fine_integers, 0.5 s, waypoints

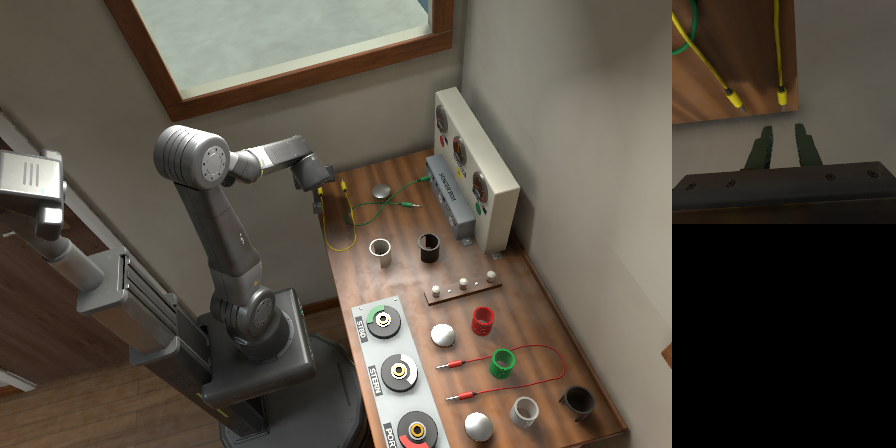R 323 357 950, 6 64 -77, -100 10 0, 27. Camera 296 -598 1940, 3 62 -79, 96 -25 -16
32315,35716,94971,-17165,18939,6219,2711

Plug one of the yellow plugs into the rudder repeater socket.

32323,36792,88669,-16626,19300,6019,2711
